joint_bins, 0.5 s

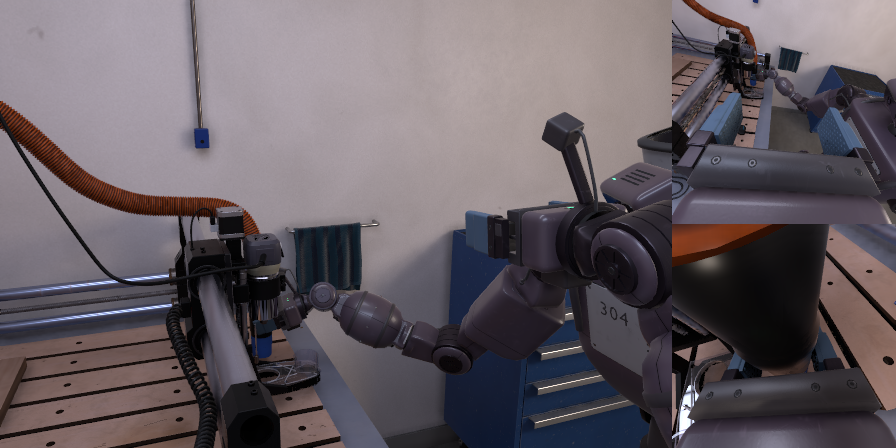R joints 24 35 39 83 52 -46 -30, 654 -677 118, 94 -16 -31, -17 -99 0, 54. L joints 70 54 -7 119 -58 57 -12, 501 98 542, -4 -99 -10, -100 4 4, 94. Torso joints 198. Camera 867 565 685, -31 -92 -24, -95 32 -1

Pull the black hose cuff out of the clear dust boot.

130 127 124 115 132 135 119 229 128 128 128 128 128 128 128 255 128
